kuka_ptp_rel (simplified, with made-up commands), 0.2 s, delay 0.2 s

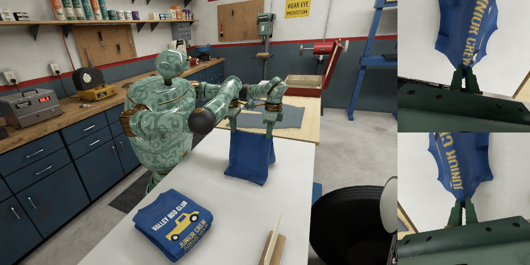R joints 110 3 -81 98 -127 122 53, 433 59 194, 5 0 -100, 0 -100 0, 8. L joints 100 10 -67 67 137 -143 -69, 597 59 194, -5 -1 -100, 0 100 -1, 8. Torso joints 239. Base. Camera 732 -768 631, -46 77 -45, 88 48 -8

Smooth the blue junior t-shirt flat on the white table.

R: PTP_REL {A1 1.60, A2 -0.24, A3 0.71, A4 -0.74, A5 1.01, A6 1.00, A7 -0.73}
R: GRIP(8.3)
L: PTP_REL {A1 3.18, A2 0.32, A3 -2.90, A4 -0.54, A5 2.57, A6 1.74, A7 -0.99}
L: GRIP(7.9)
